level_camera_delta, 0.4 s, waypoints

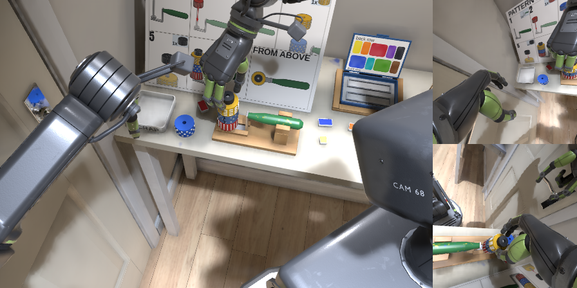R 6 641 518, 1 100 1, -70 1 -72, 37, tips 15 21 124, 24 73 125, 6 73 125, -10 40 66, -21 39 59. L -169 539 398, 0 100 1, 41 1 -91, 62, tips 15 -8 125, 24 -85 125, 6 -85 125, -10 -40 66, -21 -39 60. Base. Camera 1567, -3 85 53, 100 3 0

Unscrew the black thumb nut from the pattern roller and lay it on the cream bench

R500502500500500500501t500500500m500500500r500500500l501500500 L500500500500500500501t500500500i500501500m500501500r500500500l500500500 B500500500
